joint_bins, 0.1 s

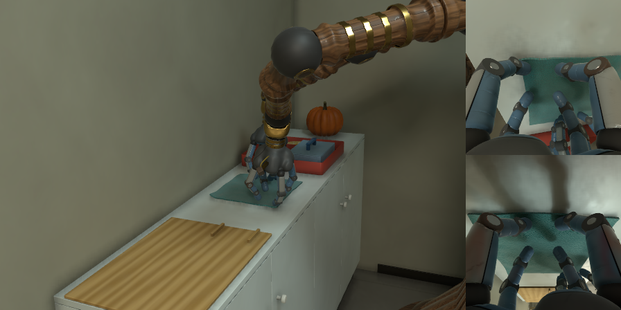R joints -51 80 115 79 110 72 8, 723 -6 788, 0 27 -96, -71 68 19, 60, tips 0 -40 179, 40 -1 179, 0 40 179, -39 0 179. L joints 45 84 -123 107 64 -49 -62, 636 169 793, 17 -17 -97, 70 71 0, 60, tips 0 40 179, 41 0 179, 0 -40 179, -39 0 179. Torso joints 373. Base. Camera 56 1579 1391, 43 -85 -29, -90 -44 -4

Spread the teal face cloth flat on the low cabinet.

127 129 128 130 127 129 128 84 128 128 128 128 128 128 128 128 128 128 128 128 128 130 130 129 130 127 128 78 128 128 128 128 128 128 128 128 128 128 128 128 128 128 128 128
